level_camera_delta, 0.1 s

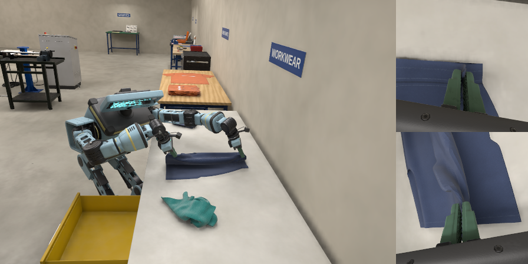R -90 698 1320, 40 85 34, 13 32 -94, 4. L 302 748 1443, 48 88 -4, -8 0 -100, 6. Base. Camera 1614, 2 39 92, 100 -5 0

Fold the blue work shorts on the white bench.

R500526483499506501496 L500508497500500499501 B500500500
